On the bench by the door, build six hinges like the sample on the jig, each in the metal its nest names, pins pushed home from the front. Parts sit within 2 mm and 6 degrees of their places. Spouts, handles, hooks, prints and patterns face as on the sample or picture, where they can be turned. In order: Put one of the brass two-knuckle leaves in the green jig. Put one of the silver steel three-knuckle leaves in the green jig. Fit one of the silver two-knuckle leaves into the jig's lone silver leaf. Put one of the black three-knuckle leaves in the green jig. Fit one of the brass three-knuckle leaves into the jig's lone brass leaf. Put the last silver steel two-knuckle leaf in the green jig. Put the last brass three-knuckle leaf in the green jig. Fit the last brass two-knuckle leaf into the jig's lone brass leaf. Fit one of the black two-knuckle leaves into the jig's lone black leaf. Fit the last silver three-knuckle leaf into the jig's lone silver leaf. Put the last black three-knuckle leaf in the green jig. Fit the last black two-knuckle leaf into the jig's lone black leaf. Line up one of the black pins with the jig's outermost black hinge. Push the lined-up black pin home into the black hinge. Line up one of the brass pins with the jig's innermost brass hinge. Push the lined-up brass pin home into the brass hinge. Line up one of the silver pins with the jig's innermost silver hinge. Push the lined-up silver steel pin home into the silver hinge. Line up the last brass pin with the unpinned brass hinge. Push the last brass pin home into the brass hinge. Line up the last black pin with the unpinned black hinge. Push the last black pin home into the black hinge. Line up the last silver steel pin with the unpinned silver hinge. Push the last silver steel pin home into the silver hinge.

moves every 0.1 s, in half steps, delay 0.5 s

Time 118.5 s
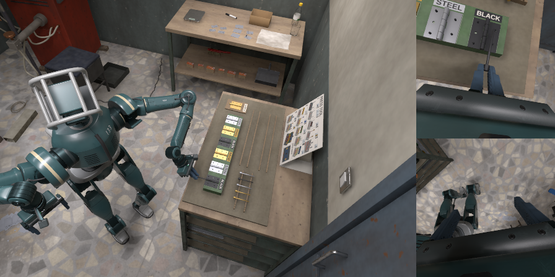C553 R367744337501600500439500421110e293706339 L495815425555582483471500404010e483746503

hold
L498506499500496500500
L499512498501494502500
L501514498
L502514499
L504510499
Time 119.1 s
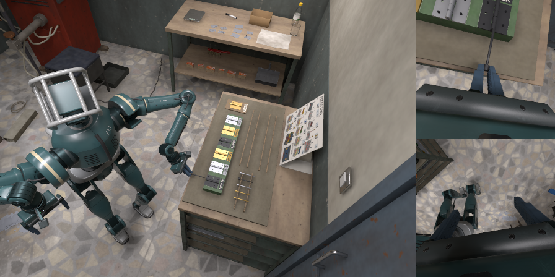C553 R367744337501600500439500421110e293706339 L490816428555582483471500404010e483747505

L506504500
L507500498
L509500496
L513500497
L513500497
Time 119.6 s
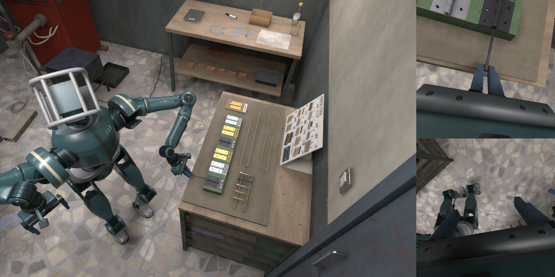C553 R367744337501600500439500421110e293706339 L490820428554583485474500403010e483748503

L515498498
L516498496
L515498498
hold
hold
